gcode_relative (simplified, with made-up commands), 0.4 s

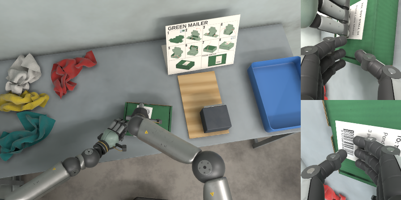R 665 99 93, 46 1 -89, -89 0 -46, 11, tips 0 -16 145, 23 13 147, 0 13 147, -23 14 147. L 593 165 99, 72 -49 -50, -58 -1 -82, 14, tips 0 16 144, 23 -15 146, 0 -16 146, -23 -15 146. Base. Camera 331 31 1302, 32 2 -95, 9 -100 0

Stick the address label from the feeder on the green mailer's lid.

T1 G91 G1 X-50.7 Y2.9 Z1.6 A0.0 B0.0 C0.0 S13.2
T1 M100 (index) 0.0 0.1 -1.0
T2 G91 G1 X-0.1 Y0.0 Z0.1 A0.0 B0.0 C0.0 S33.3
T2 M100 (thumb) 0.0 1.4 0.6
